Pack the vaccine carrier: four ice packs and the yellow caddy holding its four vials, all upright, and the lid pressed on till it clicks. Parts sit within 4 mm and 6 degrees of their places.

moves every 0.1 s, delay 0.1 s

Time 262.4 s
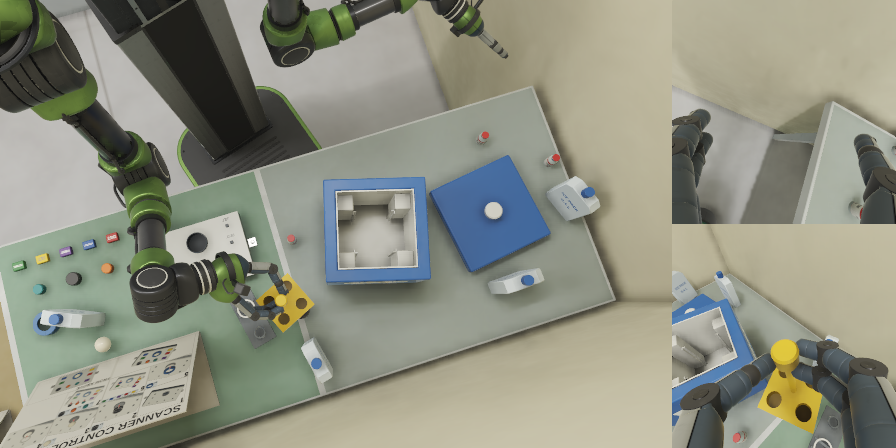C582 R471755252575558468461500408014t500485644i512518646m488513645e395770320 L596810416560580506552467421126t500575645i512426647m488426647e474771394

R486531585501494500500
R489532585501493500500
R488535583500492501500
R486539580500491501500
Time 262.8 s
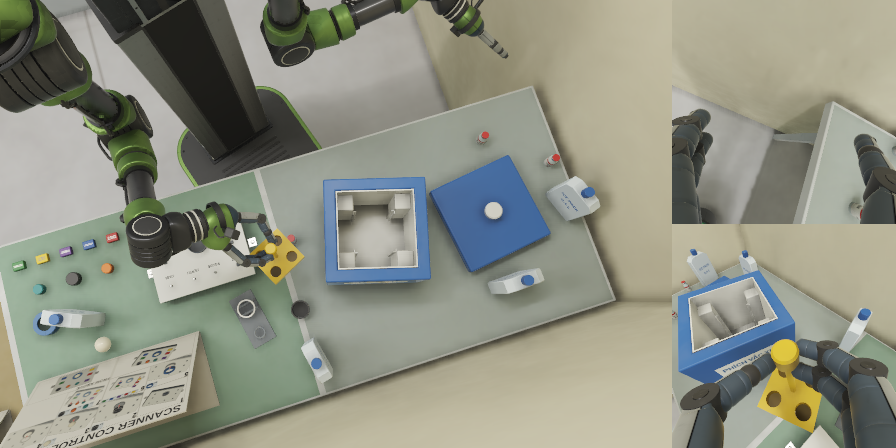C582 R466764278576559473466500406014t500485644i512518646m488513645e383771346 L596810416560580506552467421126t500575645i512426647m488426647e474771394

R482545574500489500500
R479551566501489500500
R481553553501489500500
R485552542501490500500
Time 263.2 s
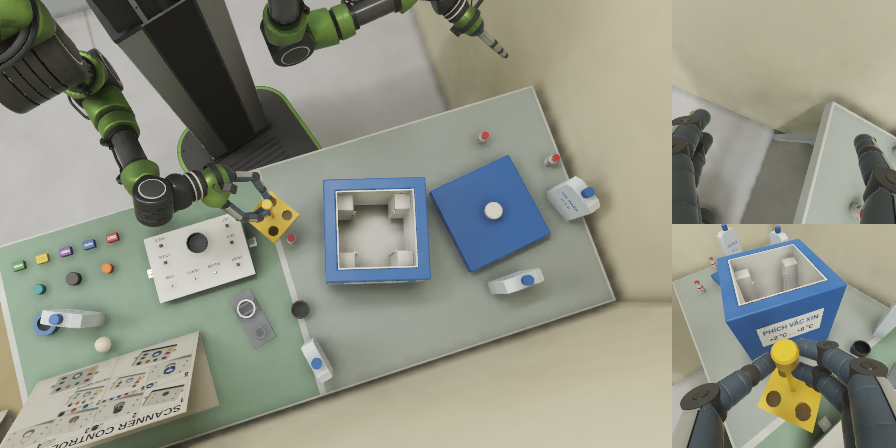C582 R461778302578559480476500403014t500485644i512518646m488513645e368763367 L596810416560580506552467421126t500575645i512426647m488426647e474771394

R490545530500491500500
R493536521500493500500
R495523512t500518492i500479491m500487495
hold
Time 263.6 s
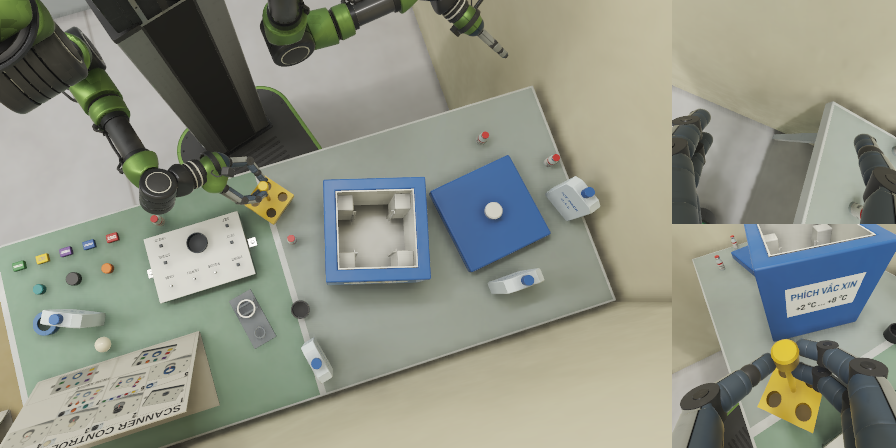C582 R457793314580559488486500401014t500485644i512518646m488513645e361758374 L596810416560580506552467421126t500575645i512426647m488426647e474771394

hold
hold
hold
hold
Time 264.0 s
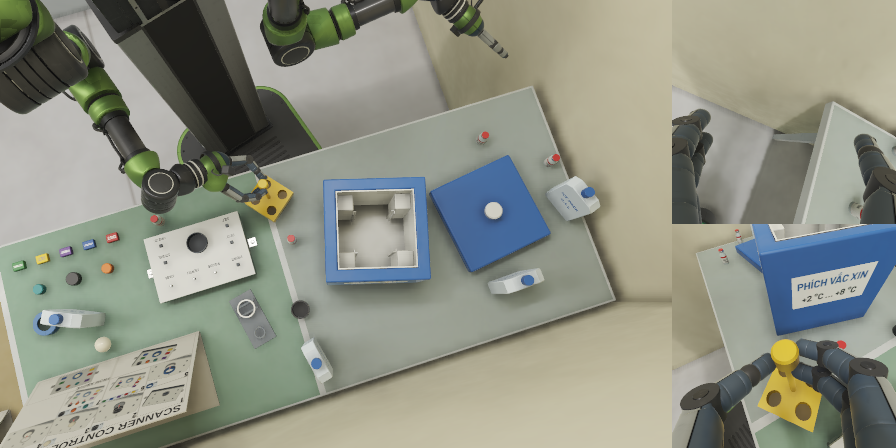C582 R457796316580559490487500401014t500485644i512518646m488513645e361758375 L596810416560580506552467421126t500575645i512426647m488426647e474771394

hold
R500500500
R500500499
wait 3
R500500500500500499500
R500502500501500499500
